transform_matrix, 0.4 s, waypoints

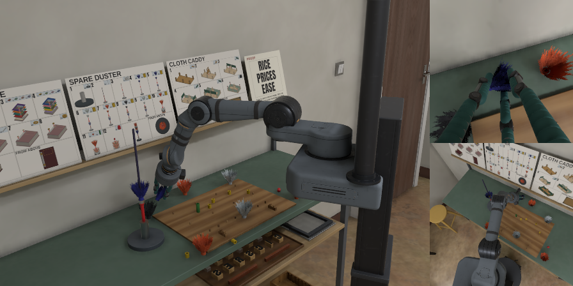R 786 -130 60, 48 -38 -79, -9 -92 38, 38. Base. Camera -136 1270 888, 40 -85 -35, -91 -41 -4
matrix: 0.874 -0.094 0.476 0.786 0.106 -0.920 -0.377 -0.130 0.473 0.381 -0.794 0.060; gripper: 0.038
base: 0.000 0.000 0.000

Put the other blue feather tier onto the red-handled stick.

matrix: 0.857 0.299 0.421 0.726 0.434 -0.858 -0.275 -0.090 0.279 0.418 -0.865 0.079; gripper: 0.034
